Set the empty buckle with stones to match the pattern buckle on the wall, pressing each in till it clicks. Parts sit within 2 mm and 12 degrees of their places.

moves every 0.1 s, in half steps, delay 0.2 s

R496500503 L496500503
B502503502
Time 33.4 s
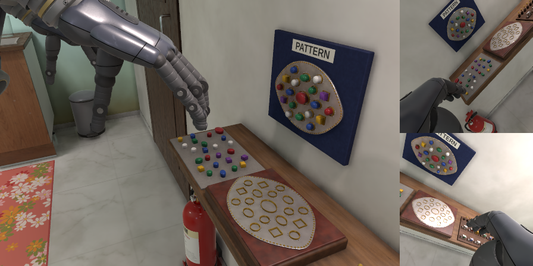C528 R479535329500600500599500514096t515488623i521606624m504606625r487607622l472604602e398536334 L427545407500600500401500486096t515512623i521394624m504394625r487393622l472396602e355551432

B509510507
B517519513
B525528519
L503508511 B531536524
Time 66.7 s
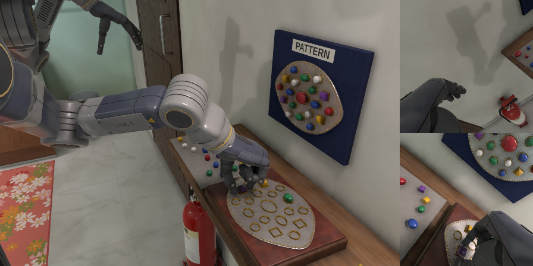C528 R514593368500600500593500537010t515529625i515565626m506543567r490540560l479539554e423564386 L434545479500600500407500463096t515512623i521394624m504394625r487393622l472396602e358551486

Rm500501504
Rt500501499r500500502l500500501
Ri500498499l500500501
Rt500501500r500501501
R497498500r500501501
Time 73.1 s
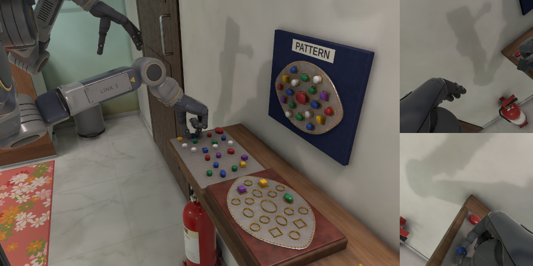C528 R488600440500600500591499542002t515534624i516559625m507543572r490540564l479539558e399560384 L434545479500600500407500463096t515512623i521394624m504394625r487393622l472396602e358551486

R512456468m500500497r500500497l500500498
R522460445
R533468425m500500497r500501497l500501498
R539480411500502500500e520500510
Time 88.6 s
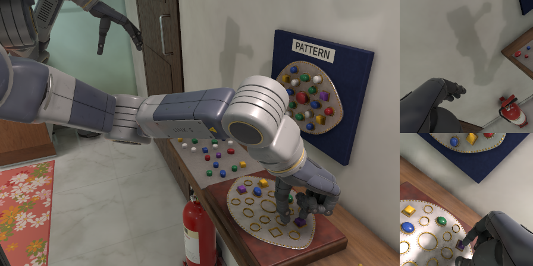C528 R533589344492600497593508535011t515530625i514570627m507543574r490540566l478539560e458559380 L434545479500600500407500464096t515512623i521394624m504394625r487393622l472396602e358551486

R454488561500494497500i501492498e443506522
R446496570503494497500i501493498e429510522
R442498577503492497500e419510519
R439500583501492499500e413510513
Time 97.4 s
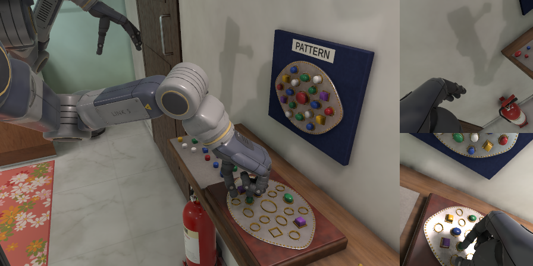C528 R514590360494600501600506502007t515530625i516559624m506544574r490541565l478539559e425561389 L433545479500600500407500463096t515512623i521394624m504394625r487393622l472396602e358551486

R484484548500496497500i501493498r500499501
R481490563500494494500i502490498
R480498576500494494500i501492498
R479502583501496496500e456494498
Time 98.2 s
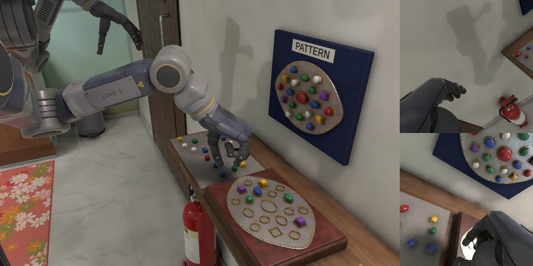C528 R508587384496600500600504509010t515529625i515565626m506544574r490540566l479539559e410558389 L434545479500600500407500464096t515512623i521394624m504394625r487393622l472396602e358551486

R494532516
R495524506501496499500
R496512502
hold
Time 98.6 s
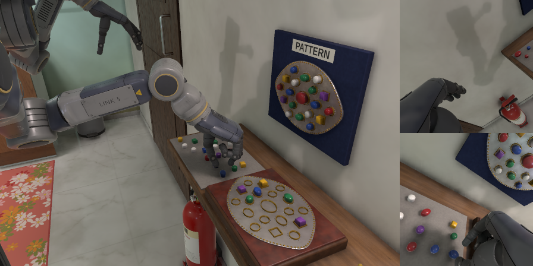C528 R506593392499600500599501512009t515529625i515564626m506544574r490540566l479539559e405562385 L434545479500600500407500464096t515512623i521394624m504394625r487393622l472396602e358551486

hold
R499514501
R499524501499502499500
R497522500
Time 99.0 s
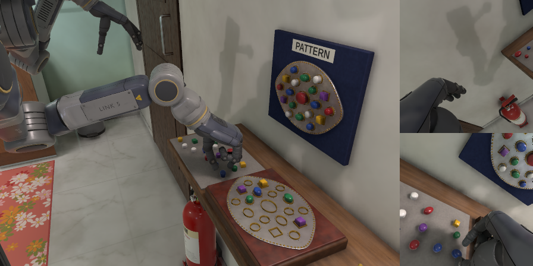C528 R506595392500600500599500514009t515529625i515564626m506544574r490540566l479539559e405563384 L434545479500600500407500464096t515512623i521394624m504394625r487393622l472396602e358551486

R497516500
hold
hold
Rt500505500i501495500
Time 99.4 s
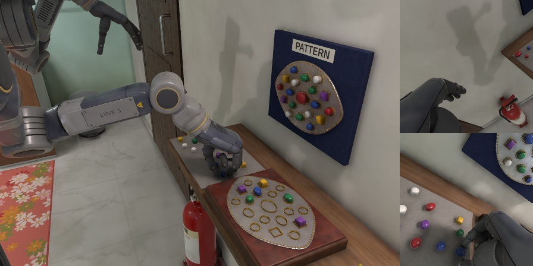C528 R506599392500600500599500513009t515529625i515564626m506544574r490540566l479539559e404565382 L434545479500600500407500463096t515512623i521394624m504394625r487393622l472396602e358551486

Rt500506500i501494500
Rt500506500i501493500
Rt500502499i500496499
Rt501506498i501493498m500500499r500501499l500500499
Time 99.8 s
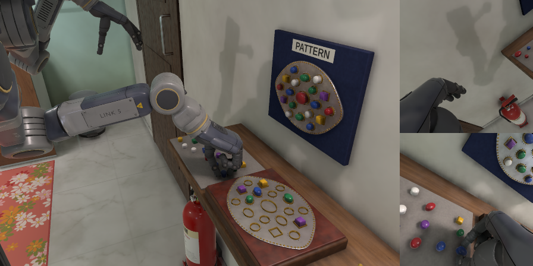C528 R506599392500600500599500513004t515533625i516561626m506544574r490540566l479539559e404565382 L434545479500600500407500463096t515512623i521394624m504394625r487393622l472396602e358551486

Rt500508497i501491497m500500497r500500497l501500497
R496500502
R496490502500498500500m500500497r500500497
R499476499t501507498m500500497r500500497l500500498
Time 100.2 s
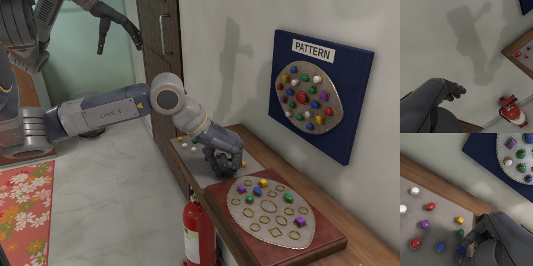C528 R506599392500600500599500513002t515535624i516559626m506544572r490540564l479539557e404565382 L434545479500600500407500463096t515512623i521394624m504394625r487393622l472396602e358551486

R504462490500496500500m500500497r500500497l500500498
R509452478500492500500e531480525
R520456456500490500500m500500497r500501497l500501498e547484526
R530464436500490500500e565492520
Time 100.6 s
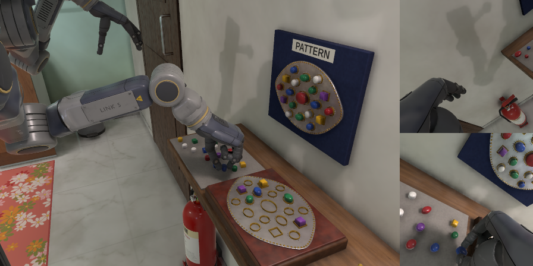C528 R507593390500600500599500516002t515535624i516559626m506544569r490540561l479540555e406564383 L434545479500600500407500463096t515512623i521394624m504394625r487393622l472396602e358551486

R537476423500490500500e580498515
R541484416501490499500m500500497r500501499l500501499e588500509
R542492414501492499500e595502502
R542496414500492500500e599502494
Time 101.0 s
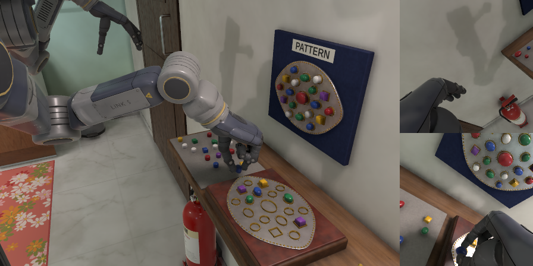C528 R514586376500600500597500523002t515535624i516559626m506544567r490541559l479541553e418562387 L434545479500600500407500464096t515512623i521394624m504394625r487393622l472396602e358551486

R538502419500492500500r499501499e596500486
R535504424500490500500e588500480
R529508437499490499500e575500476
R523512451499492499500
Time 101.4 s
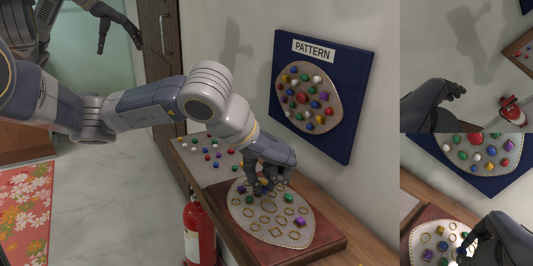C528 R523586359500600500596500529002t515535624i516559626m507544564r490542558l478541553e438562386 L434545479500600500407500464096t515512623i521394624m504394625r487393622l472396602e358551486

R513516471500494500500
R505516486500494500500
R498510496
hold
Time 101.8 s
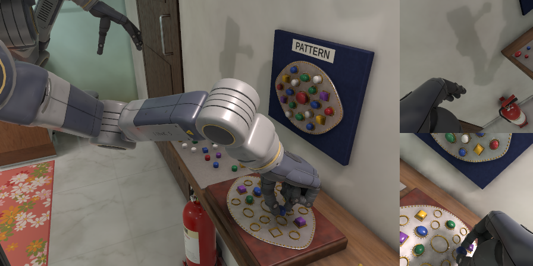C528 R529589348500600500593500536002t515535624i516559626m507544564r490542558l478541552e450563382 L434545479500600500407500463096t515512623i521394624m504394625r487393622l472396602e358551486

hold
hold
R500506500
R500510500
R497510500500498500500
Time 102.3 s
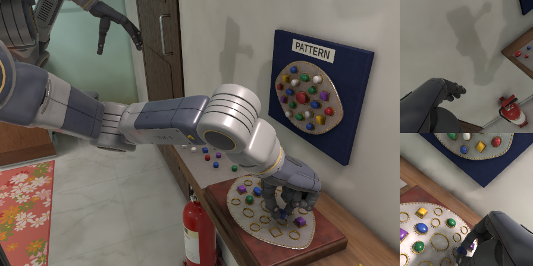C528 R529590347500600500593500536002t515535624i516559626m507544564r490542558l478541552e450564381 L434545479500600500407500463096t515512623i521394624m504394625r487393622l472396602e358551486

R497508500t500505499i501494498
R497506500t500502500i500498500
Rt500499500i500501500
Rt500498500i499503500
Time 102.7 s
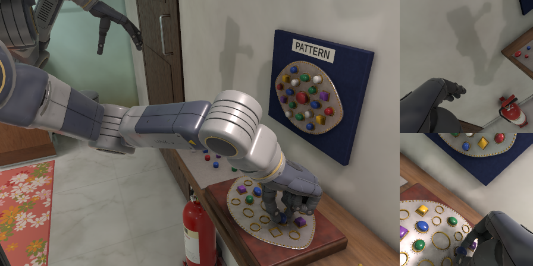C528 R529592347500600500593500537002t515534624i516559626m507544564r490542558l478541552e450565380 L434545479500600500407500463096t515512623i521394624m504394625r487393622l472396602e358551486

Rt500497500i499504500
Rt500497500
Ri499504500
Rt501500500i500503500
